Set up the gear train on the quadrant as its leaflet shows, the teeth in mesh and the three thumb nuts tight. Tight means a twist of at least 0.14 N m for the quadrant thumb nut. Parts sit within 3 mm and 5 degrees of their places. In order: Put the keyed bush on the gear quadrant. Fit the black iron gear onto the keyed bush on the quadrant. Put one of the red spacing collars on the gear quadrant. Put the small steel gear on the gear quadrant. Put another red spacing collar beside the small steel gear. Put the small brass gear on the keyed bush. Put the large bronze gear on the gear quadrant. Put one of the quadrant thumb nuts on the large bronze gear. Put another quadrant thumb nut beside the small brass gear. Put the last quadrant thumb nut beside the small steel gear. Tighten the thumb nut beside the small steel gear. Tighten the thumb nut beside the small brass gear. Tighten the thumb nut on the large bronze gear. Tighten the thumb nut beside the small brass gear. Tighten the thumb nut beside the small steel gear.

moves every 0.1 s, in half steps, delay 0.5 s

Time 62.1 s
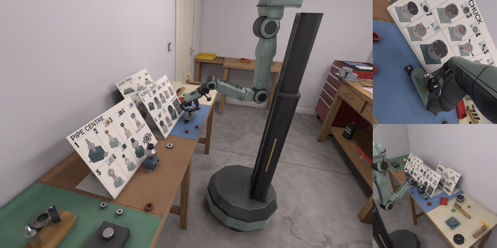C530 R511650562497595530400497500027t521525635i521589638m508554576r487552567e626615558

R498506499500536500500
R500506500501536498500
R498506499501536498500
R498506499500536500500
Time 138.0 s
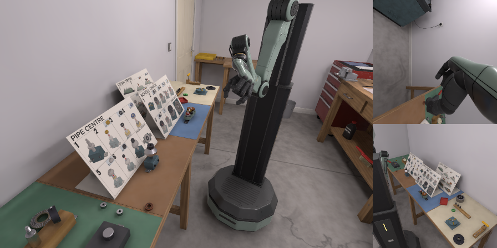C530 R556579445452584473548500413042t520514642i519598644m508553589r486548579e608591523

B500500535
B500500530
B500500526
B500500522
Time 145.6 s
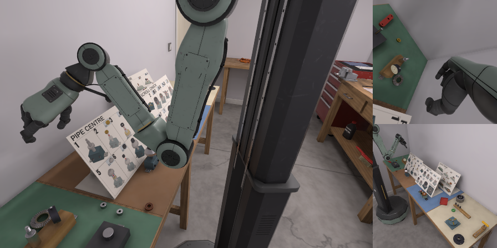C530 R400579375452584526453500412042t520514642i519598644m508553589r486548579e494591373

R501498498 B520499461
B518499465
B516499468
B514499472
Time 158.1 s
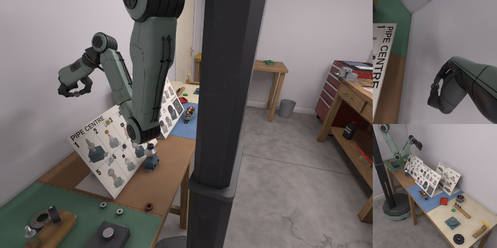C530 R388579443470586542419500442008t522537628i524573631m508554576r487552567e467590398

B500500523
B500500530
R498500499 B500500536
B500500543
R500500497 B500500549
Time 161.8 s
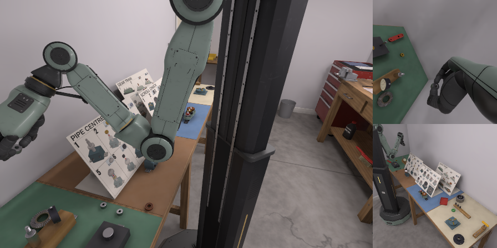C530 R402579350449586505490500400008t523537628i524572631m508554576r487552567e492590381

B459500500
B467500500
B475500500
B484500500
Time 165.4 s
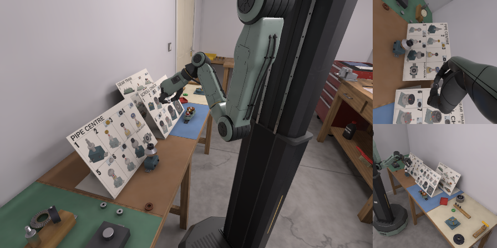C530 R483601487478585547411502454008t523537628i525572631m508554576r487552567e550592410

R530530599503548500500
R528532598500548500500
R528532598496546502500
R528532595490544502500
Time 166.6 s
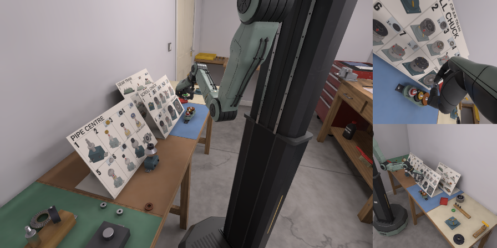C530 R506623551523592531415504552008t523537628i525572631m508554576r487552567e543583443

R515538538486520520500
R510540529489514517500
R508540519493510512500
R502532507
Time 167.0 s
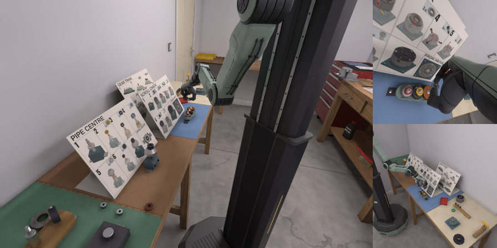C530 R511631565513599507430504572008t523537628i525572631m508554576r487552567e544573460

R500522500502502501500
R498510499
hold
R500502500
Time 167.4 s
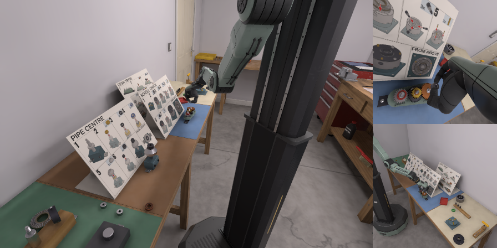C530 R514640572499600494440504580008t523537628i525572631m508554576r487552567e546565471

hold
hold
hold
hold
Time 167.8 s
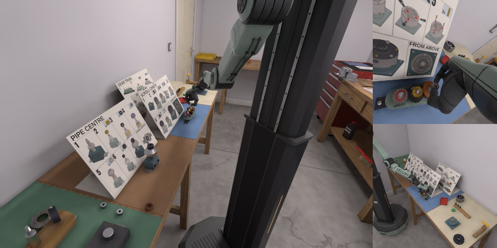C530 R514645573498600494441503581008t523537628i525572631m508554576r487552567e546564472

hold
R500502500
R500504500
R500504500
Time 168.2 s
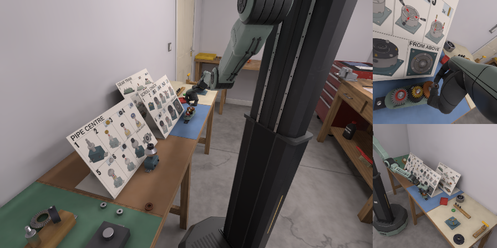C530 R514645573498600495441503581008t523537628i525572631m508554576r487552567e546564472

R500504500
R501504498
R501504498
R500504500
R500504500
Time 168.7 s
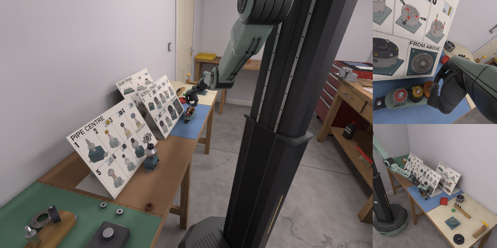C530 R514646573498600495441503581008t523537628i525572631m508554576r487552567e546564472

R500504500
R500506500
R500506500
R500504500
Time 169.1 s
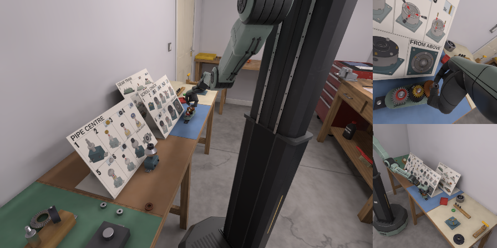C530 R514647573498600495441503581008t523537628i525572631m508554576r487552567e546563473

hold
hold
Rt500504499i500495498
Rt500501500i500499500
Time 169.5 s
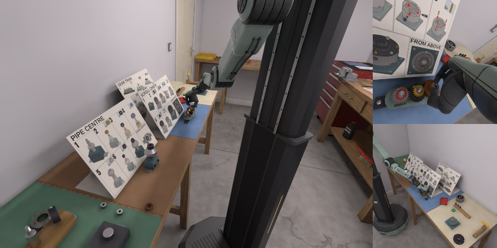C530 R514648573498600494441503581008t523536629i525572631m508554576r487552567e546563473

Rt500499500i500501500
hold
Rt500499500i500501500
Rt500498500i500501500
Rt500495500i500505500
Rt500491500i499510499m500499506r500498505
Rt499493500m500499507r500499506
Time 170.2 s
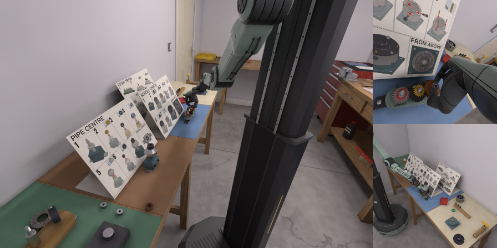C530 R514648573498600495441503581010t523535629i524573631m508554576r487552567e546563473

Rt499498500i498505500m500500507r500499506
Rt499503500i499501500m500500507r500499506
Rm500499506r500498505
Rm500499505r500498505
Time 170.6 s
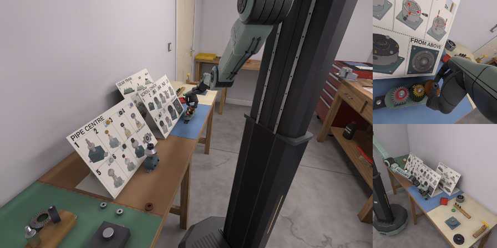C530 R514648573498600495441503581015t523532629i524576631m508554576r487552568e546562473

R500498500
R500494500
R500484500m500500501
R498474496
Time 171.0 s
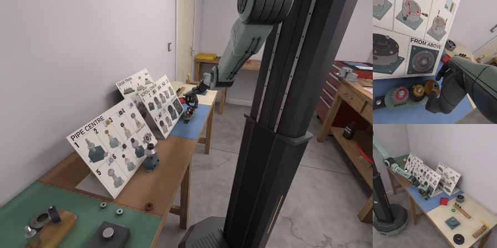C530 R514648573498600495441503581020t522529629i523583630m508553587r487550577e546562473

R496464489503498497500
R494456482505498494500
R490456471509498489500
R485462462509496486500
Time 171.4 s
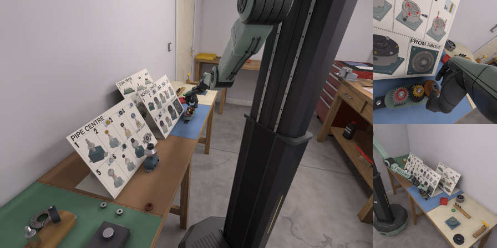C530 R514646573498600495441503581019t522530629i523583630m508553589r487548580e546563473

R483466458510494485500
R479466450514494483500
R477468437515492481500
R473470426515492481500
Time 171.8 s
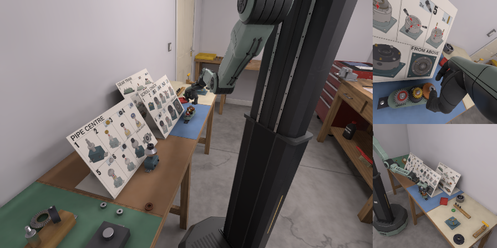C530 R513637569502600499440502580019t522530629i523583630m508553590r487548580e545571463

R467470414516490480500
R464472401519488477500
R462476392519488480500
R460480388518488481500
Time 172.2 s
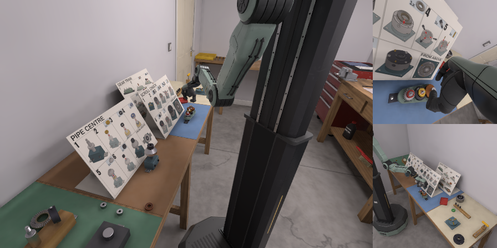C530 R510630560513599509438501578019t522530629i523583630m508553590r487548580e543578453

R461482383515488484500
R460484382513486487500
R460488382509486489500
R460490382505488494500
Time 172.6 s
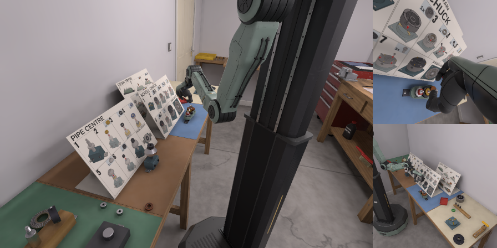C530 R502623538528592526431500573019t522530629i523583630m508553590r487548580e543589427

R461492380503486497500
R461494380498486499500
R461498383496486502500
R463500384496486502500
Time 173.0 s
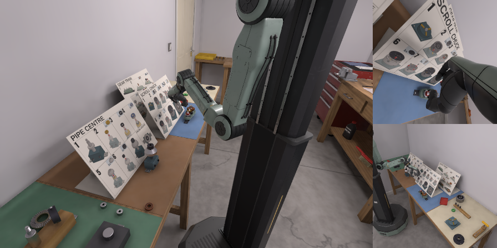C530 R494618512533586539424499565019t522530629i523583630m508553590r487548580e549593407

R463502387494488501500
R462504389494488501500
R463506393496488502500
R465506397497488500500
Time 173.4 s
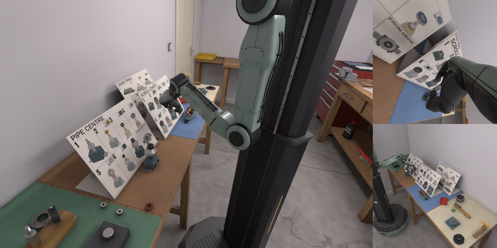C530 R485616486530585544418499557019t522530629i523583630m508553590r487548580e559593396

R466506400496488499500
R467510401494488501500
R466512400496488502500
R465514397497488500500
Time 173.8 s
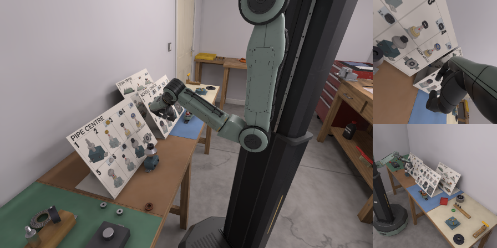C530 R477617462525586545413499550019t522530629i523583630m508553590r487548580e568592395

R465516394498488499500
R465518391498488499500
R462520389497488500500
R461526386497486500500
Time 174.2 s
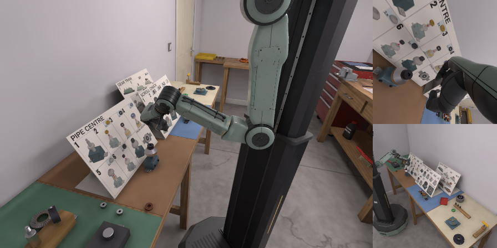C530 R470618440520586546409499542019t522530629i523583630m508553590r487548580e570592400

R461530383497486500500
R461534383497486500500
R463538384497486500500
R463546387497486500500
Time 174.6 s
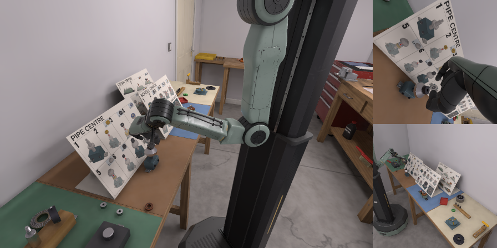C530 R462621416516586548406498534019t522530629i523583630m508553590r487548580e563592404

R463554393497488500500
R467566404496488502500
R473576419496490502500
R483578445496492502500
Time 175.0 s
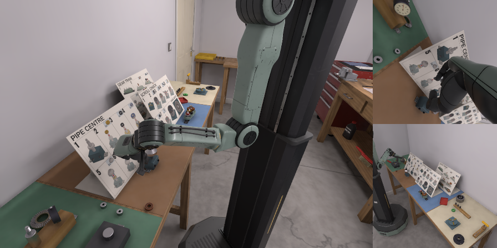C530 R454628391510586550403498524019t522530629i523583630m508553590r487548580e552593400

R491568470
R496550486
R499532494
R501518498
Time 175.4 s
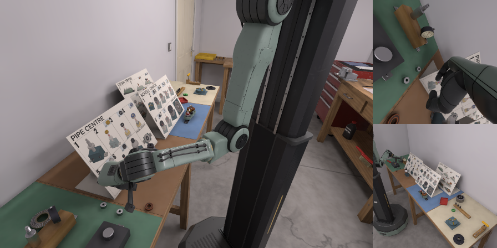C530 R447642371506586550401497517019t522530629i523583630m508553590r487548580e543592393

R500508500
hold
hold
hold
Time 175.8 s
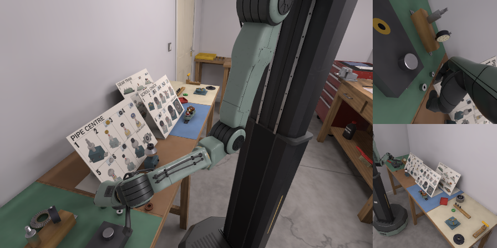C530 R446653366505587549401497515019t522530629i523583630m508553590r487548580e541592391

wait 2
R503508500
R503518500
R503524500
R501528498
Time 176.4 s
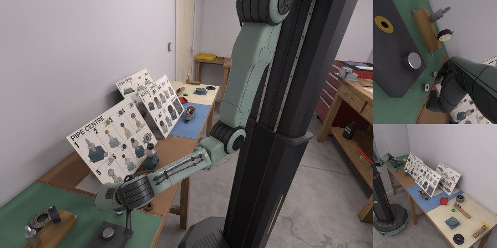C530 R446655366504587549401497514019t522530629i523583630m508553590r487548580e541592391

R501526498500498500500
R500520500
R500512500
R500506500
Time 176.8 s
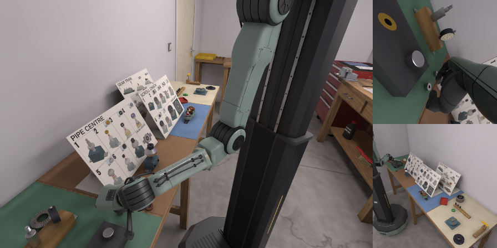C530 R446658366504587549401497515019t522530629i523583630m508553590r487548580e540592391

R500502500
hold
hold
Rt500503500i500497500
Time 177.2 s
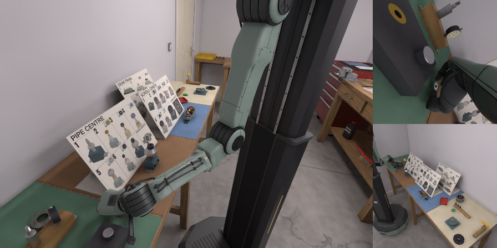C530 R446663366504587549401497514019t522530629i523583630m508553590r487548580e540591390

Rt500505500i500495500
hold
Ri501495500
Ri501495500
Rt500501500i501495500
Rt500502500i500495500
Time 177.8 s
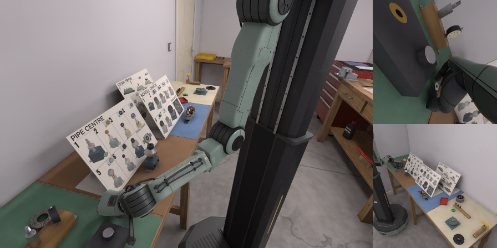C530 R446663366504587549401497514016t522532629i523581630m508553590r487548580e540591390

Rt500503500i500495500
Rt500499500i500499500
Rt500502498i500498498m500500499r500500499
Rt501504497i501496497m500499496r500500496
